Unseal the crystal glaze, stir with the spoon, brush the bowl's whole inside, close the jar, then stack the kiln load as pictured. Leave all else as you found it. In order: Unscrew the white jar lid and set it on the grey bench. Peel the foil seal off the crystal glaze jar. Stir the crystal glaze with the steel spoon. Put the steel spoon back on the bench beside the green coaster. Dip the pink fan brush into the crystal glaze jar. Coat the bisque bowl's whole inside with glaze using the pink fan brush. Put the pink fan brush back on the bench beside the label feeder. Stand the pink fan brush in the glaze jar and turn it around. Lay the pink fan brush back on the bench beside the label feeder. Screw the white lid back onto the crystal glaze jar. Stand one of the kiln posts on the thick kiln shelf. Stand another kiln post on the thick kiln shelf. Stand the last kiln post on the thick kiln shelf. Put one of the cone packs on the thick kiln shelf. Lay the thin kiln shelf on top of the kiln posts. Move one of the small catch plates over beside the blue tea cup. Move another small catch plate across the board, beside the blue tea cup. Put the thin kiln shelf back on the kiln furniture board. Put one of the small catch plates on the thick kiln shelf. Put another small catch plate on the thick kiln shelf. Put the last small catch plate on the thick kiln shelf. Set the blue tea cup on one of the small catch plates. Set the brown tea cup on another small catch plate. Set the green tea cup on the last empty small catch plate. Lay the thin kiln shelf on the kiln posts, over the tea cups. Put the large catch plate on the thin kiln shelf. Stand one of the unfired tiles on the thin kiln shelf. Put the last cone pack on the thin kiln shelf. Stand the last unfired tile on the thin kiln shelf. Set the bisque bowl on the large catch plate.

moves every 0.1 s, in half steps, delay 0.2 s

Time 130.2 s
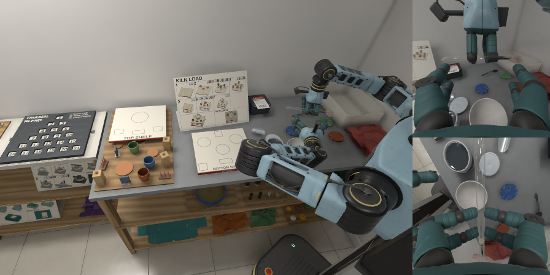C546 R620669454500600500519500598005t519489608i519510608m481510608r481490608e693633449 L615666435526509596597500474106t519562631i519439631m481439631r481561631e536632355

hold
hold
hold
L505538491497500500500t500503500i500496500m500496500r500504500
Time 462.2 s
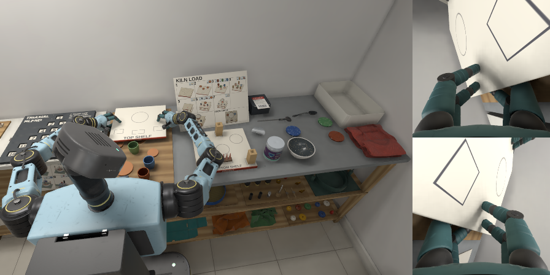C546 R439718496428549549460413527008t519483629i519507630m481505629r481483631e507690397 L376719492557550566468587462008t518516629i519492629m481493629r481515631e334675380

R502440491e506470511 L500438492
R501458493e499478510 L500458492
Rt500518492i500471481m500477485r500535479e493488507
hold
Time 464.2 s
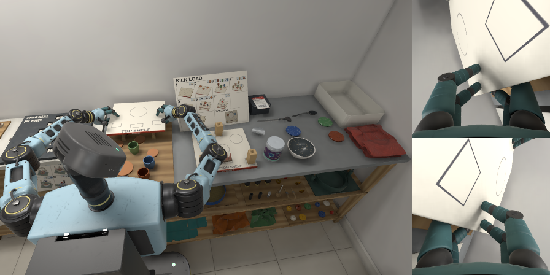C546 R439709496428550549459413528008t519483629i519507630m481504629r481482631e509685398 L376709491556550566468587462008t518516629i519492629m481494629r481516631e331670379

hold
hold
Li500526484m500523487r500464476
Rt499518492i500472482m500479487r500537477
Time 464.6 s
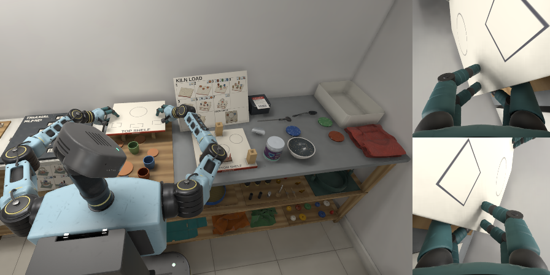C546 R439709496428550549459413528008t519483629i519507630m481504629r481482631e509685398 L376709491556550566468587462008t518516629i519492629m481494629r481516631e331670379

hold
hold
hold
hold
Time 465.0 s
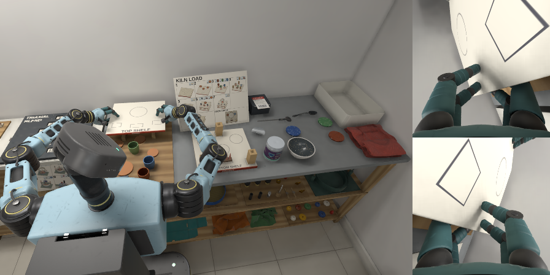C546 R439709496428550549459413528008t519483629i519507630m481504629r481482631e509685398 L376709491556550566468587462008t518516629i519492629m481494629r481516631e331670379

Lr500463475
hold
hold
R501476493503502497500 L501476493502502504500
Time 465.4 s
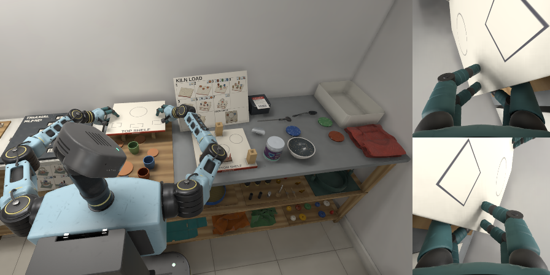C546 R439709496428550549459413528008t519483629i519507630m481504629r481482631e509685398 L376709491556550566468587462008t518516629i519492629m481493629r481516631e331670379

R502450491505502497500 L501450493504502504500
R503432479508504497500m500480488r500537475 L502430483507502504500
R505428461510504495500 L504426466509504502500
R509440439508502497500 L507440442507504504500
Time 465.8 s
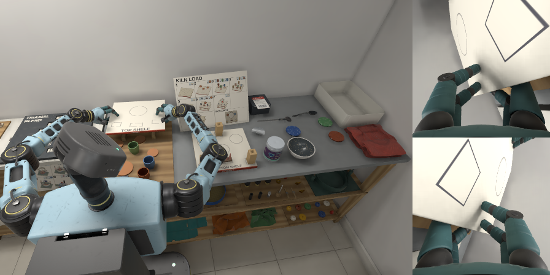C546 R439703496429548551460412526008t518483629i519507630m481504629r481482631e512684398 L376703491557549567467587464008t518516629i519492629m481494629r481516631e329667378

R513460420 L511458419
R515478406e569494459 L513474404m500522487r500463474
R516486399e570490455 L514484397
R517488397e564488453 L514488397e459462441
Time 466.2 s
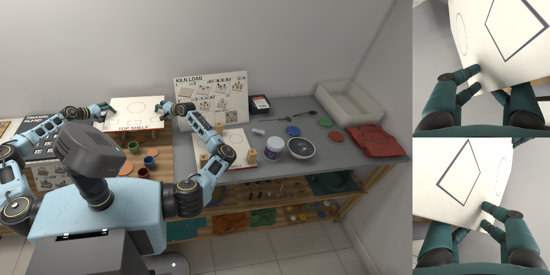C546 R441695483429546553460411523008t518483629i519507630m481505629r481482631e524683391 L378695479557546568466588468008t518516629i519492629m481494629r481516631e319660370

R516488399e560488451 L514488397e464460444
R516490399e554484452 L514486397e470456444
R517490400e551482449 L514488397e474456442
R513490420m500480489e538484461 L511490419499500501500e484466458
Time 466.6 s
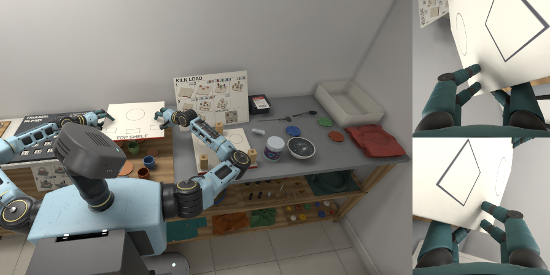C546 R443694465429546553460411523008t518483629i519507630m481505629r481482631e536680382 L380694462557546568467589468008t518516629i519492629m481493629r481516631e312653358

R509492454e517490481 L507492453i500525485m500521488r500462473e493480481
Re503496497 Le500492497
L501496496
R501498499i500472483r500538474
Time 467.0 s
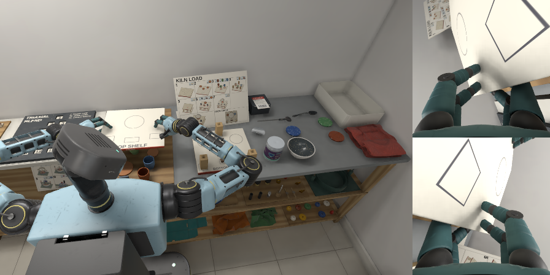C546 R445693455429546553460411523008t518483629i519507630m481505629r481482631e541678376 L382693451557546568467589468008t519516629i519492629m481493629r481515631e309648352

hold
hold
hold
hold
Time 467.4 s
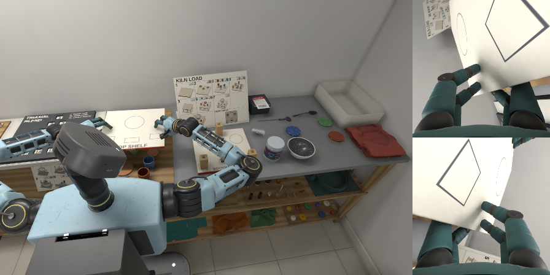C546 R445693456429546553460411523008t518483629i519507630m481505629r481482631e541678376 L382693452557546568467589467008t518516629i519492629m481493629r481515631e309648352

hold
hold
Rm500481490
hold
